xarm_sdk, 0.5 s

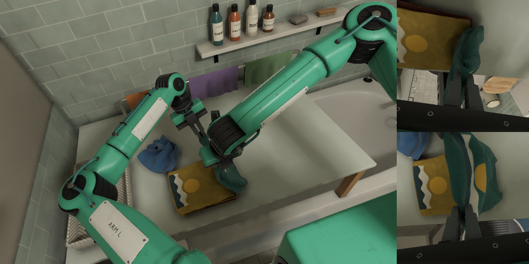R 467 155 223, 31 6 -95, 7 -100 -5, 8. L 595 166 224, -29 -27 -92, 13 -96 24, 7. Base. Camera 78 254 820, 66 -10 -74, -29 -95 -13
right.set_servo_cartesian([467.2, 154.7, 222.6, -177.2, -18.5, 2.9])
right.set_gripper_position(64)
left.set_servo_cartesian([594.9, 166.0, 223.8, 165.2, 18.4, 3.1])
left.set_gripper_position(52)
base.move(0.0, 0.0, 0.0)

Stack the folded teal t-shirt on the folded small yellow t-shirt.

right.set_servo_cartesian([466.5, 194.2, 212.1, -176.5, -18.5, 2.7])
right.set_gripper_position(62)
left.set_servo_cartesian([593.7, 205.8, 213.3, 163.1, 18.4, 2.5])
left.set_gripper_position(31)
